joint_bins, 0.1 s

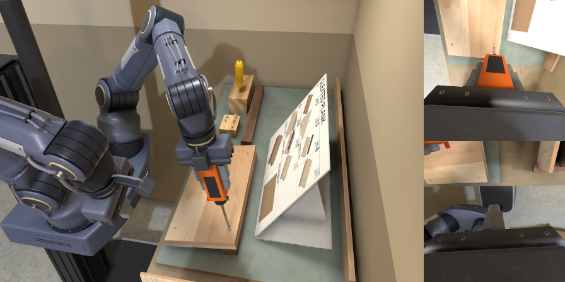R joints -2 -8 -14 105 -4 83 -11, 316 -292 260, 0 31 -95, 0 -95 -31, 0. L joints -35 52 25 65 -41 81 154, 460 -147 220, 18 0 -98, 98 1 18, 42. Torso joints 523. Base. Camera 618 -713 798, -21 76 -61, 97 23 -6

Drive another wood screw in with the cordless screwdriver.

128 128 128 128 128 128 128 3 128 128 128 128 128 128 128 74 128 128 128 128
